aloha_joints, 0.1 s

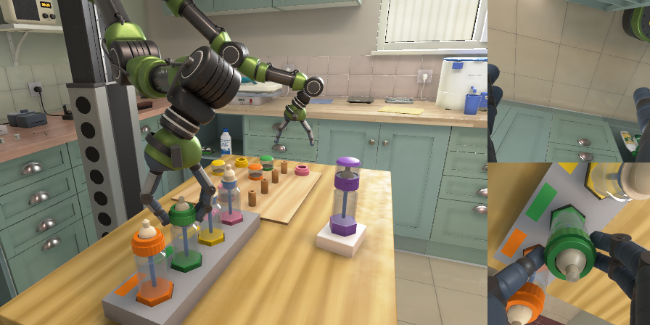R joints 38 39 55 -37 -103 -78, 506 -636 995, 3 1 -100, 83 56 3, 39, tips 0 -28 145, 12 28 146, -12 28 146. L joints 0 39 37 0 -116 0, 601 220 896, 0 0 -100, -100 0 0, 126, tips 0 75 145, 12 -74 147, -12 -74 147. Torso joints 765. Base. Camera 748 -1087 1262, -26 91 -33, 96 26 -2
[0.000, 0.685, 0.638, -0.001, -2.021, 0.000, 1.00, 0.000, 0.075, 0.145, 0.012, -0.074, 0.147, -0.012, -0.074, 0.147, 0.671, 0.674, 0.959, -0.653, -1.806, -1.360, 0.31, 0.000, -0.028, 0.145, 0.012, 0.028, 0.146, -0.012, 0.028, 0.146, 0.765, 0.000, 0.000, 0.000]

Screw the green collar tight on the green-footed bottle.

[0.000, 0.684, 0.639, 0.000, -2.022, 0.000, 1.00, 0.000, 0.075, 0.145, 0.012, -0.074, 0.147, -0.012, -0.074, 0.147, 0.686, 0.757, 0.812, -0.574, -1.944, -1.056, 0.20, 0.000, -0.027, 0.145, 0.012, 0.029, 0.146, -0.012, 0.029, 0.146, 0.765, 0.000, 0.000, 0.000]
